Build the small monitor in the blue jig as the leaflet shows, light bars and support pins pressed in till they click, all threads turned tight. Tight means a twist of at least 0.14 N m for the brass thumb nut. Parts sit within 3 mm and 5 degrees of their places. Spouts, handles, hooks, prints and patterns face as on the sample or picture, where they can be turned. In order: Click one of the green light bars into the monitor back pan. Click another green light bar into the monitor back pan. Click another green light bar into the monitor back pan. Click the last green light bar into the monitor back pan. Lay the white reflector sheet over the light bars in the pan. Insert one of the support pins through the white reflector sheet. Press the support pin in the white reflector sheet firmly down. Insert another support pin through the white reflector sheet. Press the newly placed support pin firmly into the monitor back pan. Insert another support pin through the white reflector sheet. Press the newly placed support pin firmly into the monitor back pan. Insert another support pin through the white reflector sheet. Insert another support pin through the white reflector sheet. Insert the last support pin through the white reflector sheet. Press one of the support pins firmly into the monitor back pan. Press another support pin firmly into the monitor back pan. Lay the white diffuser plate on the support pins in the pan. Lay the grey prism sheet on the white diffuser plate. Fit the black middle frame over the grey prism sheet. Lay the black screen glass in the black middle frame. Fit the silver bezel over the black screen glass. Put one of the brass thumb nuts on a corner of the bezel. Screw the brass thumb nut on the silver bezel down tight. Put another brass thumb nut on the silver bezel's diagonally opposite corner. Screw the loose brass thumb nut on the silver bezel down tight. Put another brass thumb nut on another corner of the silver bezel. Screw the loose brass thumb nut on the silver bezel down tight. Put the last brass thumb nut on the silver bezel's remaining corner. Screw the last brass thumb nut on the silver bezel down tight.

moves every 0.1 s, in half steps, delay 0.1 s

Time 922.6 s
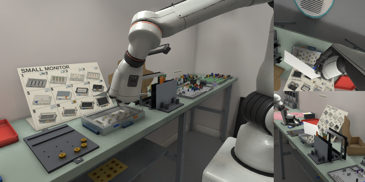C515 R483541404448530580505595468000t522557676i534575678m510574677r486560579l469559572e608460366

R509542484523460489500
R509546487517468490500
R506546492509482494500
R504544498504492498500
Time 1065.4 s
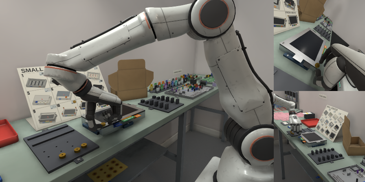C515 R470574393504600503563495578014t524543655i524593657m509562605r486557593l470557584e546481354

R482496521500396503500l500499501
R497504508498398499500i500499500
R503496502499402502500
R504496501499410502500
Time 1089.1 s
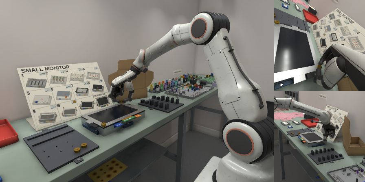C515 R479573467496600501401497489005t525547654i526582656m509563591r485560581l469558574e562484388

R507498498500562503500m500501498r500501498
R504500498502564501500l500501499
R504500498503558500500l501500499
R505498496503550500500
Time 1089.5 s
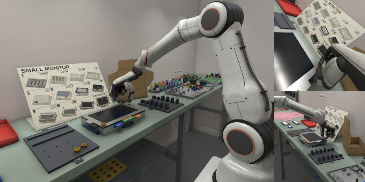C515 R479573467495600501405495532005t524548654i526582656m509564590r486561580l469560573e567478377

R502500497503546500500
R502500497503542500500
R502498497503536500500
R502500497503534500500
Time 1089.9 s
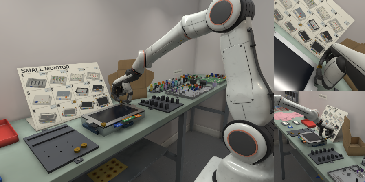C515 R480573467496600503423494563005t524548654i526583656m509564589r486561580l469559572e569476370

R502500497501534498500
R502498497501534498500
R502500497501536498500
R502500497501540498500
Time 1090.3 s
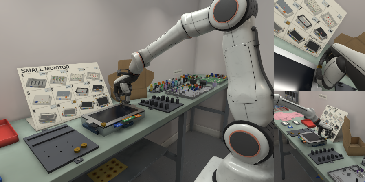C515 R480573467497600504441494581005t524548654i526583656m509564589r486561580l469559572e569475367

R502500497503542500500
R502500494503548500500
R502500494501558498500
R501498496501566498500
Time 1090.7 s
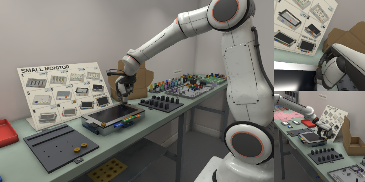C515 R480573467497600505466494594005t524548654i526583656m509564589r486561580l469559572e567476366

R501500496501576498500
R501500496501582498500
R501498496500586497500
R499500494500586497500
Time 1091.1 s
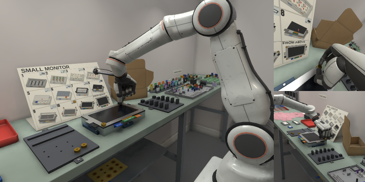C515 R480573467499600506525495597005t524548654i525583656m509564589r486561580l469559572e556480371

R498500496500584497500
R498500496500582497500
R498500496498578496500
R498500496497572498500
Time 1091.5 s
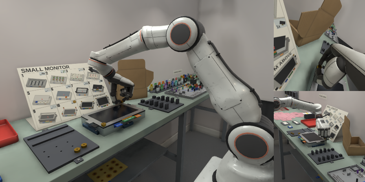C515 R480573466503600505578495562005t524548655i525583656m509564589r486561580l469559572e539491381

R498500496498566499500
R500500497498556499500t501502499i501497499
R500500497498546499500t499500500i500499500
Rt500499500i500501500
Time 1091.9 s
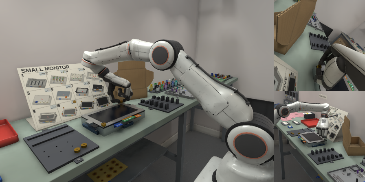C515 R480573466505600502598495518005t524548655i526583656m509564589r486561580l469559572e528506392

R501500498498490499500t500498500i500502500
R502500497498464499500t500497500i500502499
R504498498500448500500t500497500i500503500
R503496500502440501500t500497500i499505500m500498506r500499502l501497503
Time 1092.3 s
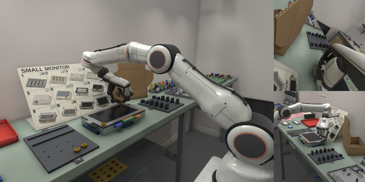C515 R480573466506600501598494520008t524546655i526586657m509564589r486561580l469559572e527506391

R501498498500434503500i499504500m500499508r500497509l501496505
R501498498500428503500m500499508r500499507l501497508
R504496498502422501500m500500508r500499504l501499507
R504496498502418501500m500499507r500500503l501499504
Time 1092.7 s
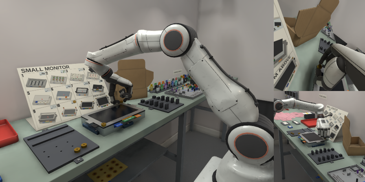C515 R480573466504600503576495564012t524544654i525590656m509563597r486558587l469556578e538491381

R503498500500414503500t501499500m500498505r500500503l500500503
R503498500500414503500t501500500m499500503r500500503l500500503
R503498500502414504500m499500502r500500503
R503496500502420504500m500501502r500500503
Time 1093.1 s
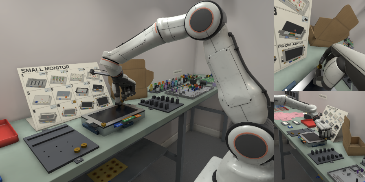C515 R480573466502600505523495597012t525543654i525591657m509561604r486558590l469555583e555480371

R504498501500428503500t499500501r500499502l501500501
R503498500500436503500r500499502
R503496500502446504500
R503498502502456504500
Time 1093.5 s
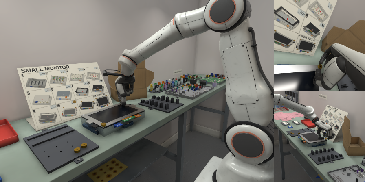C515 R480573466500600505468495594012t525544654i525591657m509562605r486558593l470555585e566476367

R503498502500460503500
R503498502500464503500
R502498501500466503500
R502498501499466502500t500499500
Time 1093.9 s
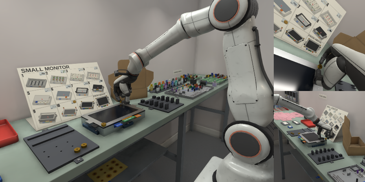C515 R480573467498600505440494580012t524544655i525591657m509562605r486557594l470555585e569475367

R502498501499466502500
R502498501499462502500
R502498501499460502500
R500498503500456503500
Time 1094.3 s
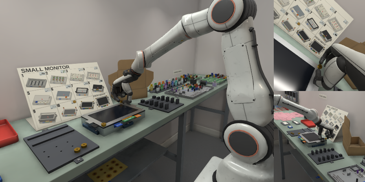C515 R480573467497600504421495561013t524543655i525591657m509562605r486557594l470555585e569476370

R499498502500452503500
R500498500499444502500
R500498500497436500500
R499498502496426502500
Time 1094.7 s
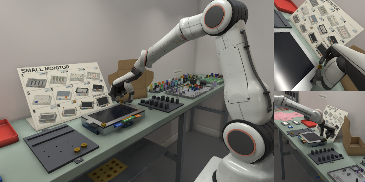C515 R479573467496600504404495529013t524543655i525591657m509562605r486557594l470555585e567478377

R499500502496420502500
R500500500497420500500t500505500i501495500
R500498500497428500500
R501498498497446500500i501495500
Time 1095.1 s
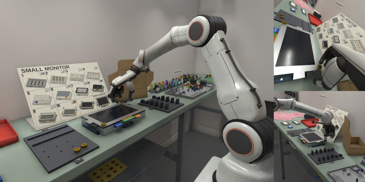C515 R479573467495600501404495471012t524543655i525590657m509562605r486557594l470555585e560487393

R501500498497474500500t500498500i500495500
Ri500495500
Rt500499499i500499499
Rt500503499i500498498m500500498r500500498l500501498
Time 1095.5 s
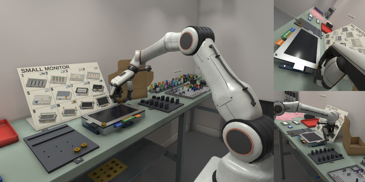C515 R479573467495600499414495449007t524545655i525584657m509562605r486557594l470555585e556493400

R503498500500512500500t500503499i500499498m500499495r500500496l501500496
R503498500500536500500t500503499i500497499r500500496l501500496
R503496500500560500500m500500495r500500496l501501496
R503496500500576500500t501503499m500500495r500500496l501501496
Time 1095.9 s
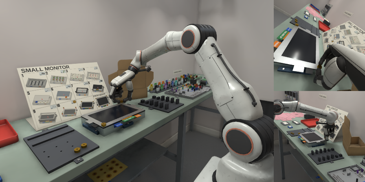C515 R479574467495600498408495460005t524546654i525584656m509561601r486557590l470555581e558490397

R504496498502580501500t501503499i501497499r500500496
R504496498504576501500t501504499i501496498m500500496r500501496l500501497
R504496498504572501500t501505499m500500496r500501496l500501497
R502496497504560501500i501495498m500500496r499501496l500501497
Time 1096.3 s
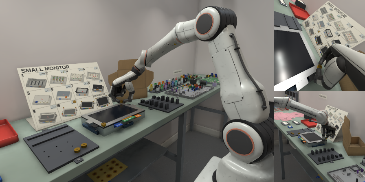C515 R479574467495600500401495510004t524547654i526583656m509561597r486557586l470556578e565480382

R502496497504552501500t501505498i501494498m500500496r499501497l500501497
R502498497503546500500m500501497r499501497
R502498497503540500500t501505498r500502498l500501498
R502498497503538500500m500502498
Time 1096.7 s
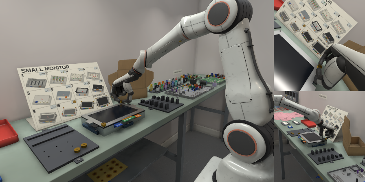C515 R479573467495600503417495555003t524548654i526583656m509562591r486558581l469558574e569477372

R502498497503536500500
R502498497501534498500r499502499
R502496497501534498500
R501498496501534498500
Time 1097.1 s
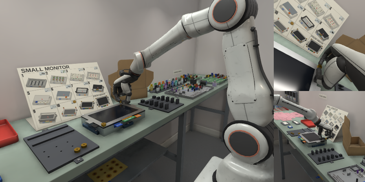C515 R480573467496600504435494576004t524548654i526583656m509564589r486560580l469559572e569476368

R501498496501536498500
R502498497501538498500
R502498497501546498500
R501498496501556498500
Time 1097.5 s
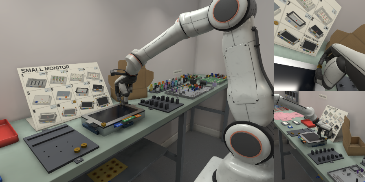C515 R480573467497600505458495591004t524548654i526583656m509564589r485561579l469559572e568476367

R501498496502564497500
R501498496502572497500
R501498496502582497500
R498498496501586498500
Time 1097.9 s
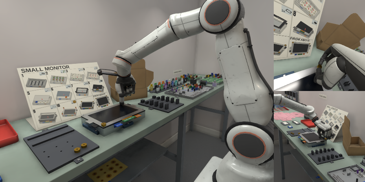C515 R480573467499600505504495600004t524548654i526583657m509564589r485561579l469559572e561478369

R498498496500586497500
R498498496500586497500
R498498496500582497500
R498498496498578496500
